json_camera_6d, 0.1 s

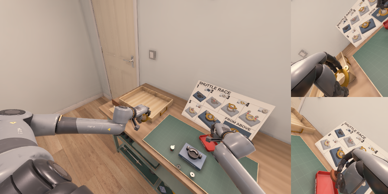R 379 214 616, 9 63 77, 36 -74 56, 0, tips 17 38 107, 25 54 109, 6 45 63, -14 43 56. L -10 132 706, 12 58 81, -65 66 -38, 51, tips 17 -12 124, 27 -80 125, 6 -80 125, -14 -43 57. Camera 1440, 0 -82 -57
{"right": {"position": [0.379, 0.214, 0.616], "rotation": [-0.929, -0.228, 0.292, 0.360, -0.744, 0.563], "gripper": 0.000, "thumb": [0.017, 0.038, 0.107], "index": [0.025, 0.054, 0.109], "middle": [0.006, 0.045, 0.063], "ring": [-0.014, 0.043, 0.056]}, "left": {"position": [-0.010, 0.132, 0.706], "rotation": [0.755, 0.475, -0.452, -0.646, 0.661, -0.383], "gripper": 0.051, "thumb": [0.017, -0.012, 0.124], "index": [0.027, -0.080, 0.125], "middle": [0.006, -0.080, 0.125], "ring": [-0.014, -0.043, 0.057]}}

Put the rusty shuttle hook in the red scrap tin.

{"right": {"position": [0.398, 0.226, 0.637], "rotation": [-0.944, -0.192, 0.268, 0.321, -0.727, 0.607], "gripper": 0.000, "thumb": [0.018, 0.041, 0.106], "index": [0.024, 0.051, 0.107], "middle": [0.006, 0.045, 0.063], "ring": [-0.013, 0.043, 0.056]}, "left": {"position": [-0.010, 0.132, 0.706], "rotation": [0.755, 0.475, -0.452, -0.646, 0.661, -0.383], "gripper": 0.037, "thumb": [0.017, -0.024, 0.123], "index": [0.026, -0.075, 0.125], "middle": [0.006, -0.074, 0.123], "ring": [-0.013, -0.043, 0.057]}}
